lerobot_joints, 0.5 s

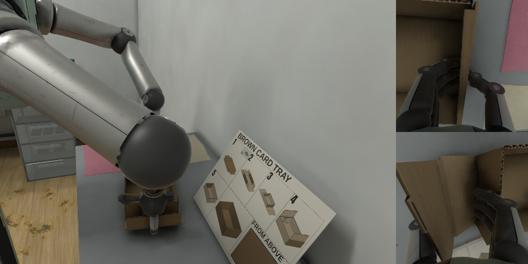R joints 65 50 -111 111 -42 -23 61, 377 -171 29, 5 24 -97, 19 95 24, 47, tips 0 -33 145, 23 31 147, 0 31 146, -23 31 147. L joints 75 17 -119 92 -56 -16 62, 433 72 18, 1 -1 -100, 20 98 -1, 6, tips 0 12 143, 23 -12 145, 0 -12 145, -23 -11 145. Torso joints 852. Base. Camera 202 -793 670, 39 80 -45, 91 -41 8
{"right_j1.pos": 65.3, "right_j2.pos": 49.6, "right_j3.pos": -111.3, "right_j4.pos": 111.0, "right_j5.pos": -42.1, "right_j6.pos": -22.7, "right_j7.pos": 61.0, "right_grip.pos": 37, "right_thumb_x.pos": 0.0, "right_thumb_y.pos": -33.5, "right_thumb_z.pos": 144.8, "right_index_x.pos": 23.0, "right_index_y.pos": 31.2, "right_index_z.pos": 146.9, "right_middle_x.pos": 0.0, "right_middle_y.pos": 31.1, "right_middle_z.pos": 146.1, "right_ring_x.pos": -23.0, "right_ring_y.pos": 30.8, "right_ring_z.pos": 146.7, "left_j1.pos": 74.7, "left_j2.pos": 17.0, "left_j3.pos": -118.8, "left_j4.pos": 91.6, "left_j5.pos": -56.3, "left_j6.pos": -15.8, "left_j7.pos": 61.9, "left_grip.pos": 5, "left_thumb_x.pos": 0.0, "left_thumb_y.pos": 12.3, "left_thumb_z.pos": 143.0, "left_index_x.pos": 23.0, "left_index_y.pos": -11.7, "left_index_z.pos": 144.5, "left_middle_x.pos": 0.0, "left_middle_y.pos": -11.5, "left_middle_z.pos": 144.7, "left_ring_x.pos": -23.0, "left_ring_y.pos": -11.1, "left_ring_z.pos": 144.9, "t1.pos": 852.2, "forward.pos": 0.0, "left.pos": 0.0, "turn_left.pos": 0.0}

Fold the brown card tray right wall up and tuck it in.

{"right_j1.pos": 64.7, "right_j2.pos": 51.6, "right_j3.pos": -110.5, "right_j4.pos": 111.8, "right_j5.pos": -39.0, "right_j6.pos": -20.6, "right_j7.pos": 58.6, "right_grip.pos": 36, "right_thumb_x.pos": 0.0, "right_thumb_y.pos": -31.4, "right_thumb_z.pos": 144.2, "right_index_x.pos": 23.0, "right_index_y.pos": 31.5, "right_index_z.pos": 146.9, "right_middle_x.pos": 0.0, "right_middle_y.pos": 31.6, "right_middle_z.pos": 145.9, "right_ring_x.pos": -23.0, "right_ring_y.pos": 31.1, "right_ring_z.pos": 146.7, "left_j1.pos": 74.1, "left_j2.pos": 16.6, "left_j3.pos": -119.2, "left_j4.pos": 90.7, "left_j5.pos": -55.9, "left_j6.pos": -16.1, "left_j7.pos": 61.7, "left_grip.pos": 0, "left_thumb_x.pos": 0.0, "left_thumb_y.pos": 8.5, "left_thumb_z.pos": 141.4, "left_index_x.pos": 23.0, "left_index_y.pos": -12.9, "left_index_z.pos": 145.7, "left_middle_x.pos": 0.0, "left_middle_y.pos": -11.3, "left_middle_z.pos": 145.0, "left_ring_x.pos": -23.0, "left_ring_y.pos": -10.4, "left_ring_z.pos": 145.1, "t1.pos": 851.6, "forward.pos": 0.0, "left.pos": 0.0, "turn_left.pos": 0.0}
